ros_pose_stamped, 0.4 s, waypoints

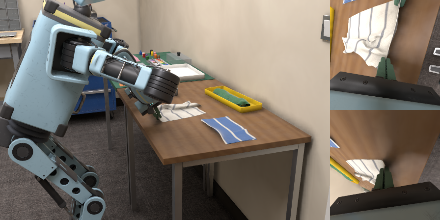R 394 -106 804, 46 36 -81, -87 0 -49, 2. L 396 51 804, 48 -31 -82, -86 0 -51, 2. Base. Camera -32 -1584 1381, 28 90 -34, 95 -30 -1
right_pose: {position: {x: 0.3940, y: -0.1060, z: 0.8043}, orientation: {x: -0.704, y: 0.639, z: -0.052, w: 0.304}}
right_gripper: {position: 0.0019}
left_pose: {position: {x: 0.3963, y: 0.0511, z: 0.8037}, orientation: {x: -0.645, y: 0.702, z: -0.292, w: 0.074}}
left_gripper: {position: 0.0017}
base: {forward: 0.0000, left: 0.0000, turn_left: 0.000}

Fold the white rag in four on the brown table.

right_pose: {position: {x: 0.3933, y: -0.1052, z: 0.8042}, orientation: {x: -0.706, y: 0.638, z: -0.053, w: 0.304}}
right_gripper: {position: 0.0003}
left_pose: {position: {x: 0.3960, y: 0.0521, z: 0.8029}, orientation: {x: -0.646, y: 0.701, z: -0.292, w: 0.075}}
left_gripper: {position: 0.0000}
base: {forward: 0.0000, left: 0.0001, turn_left: 0.000}
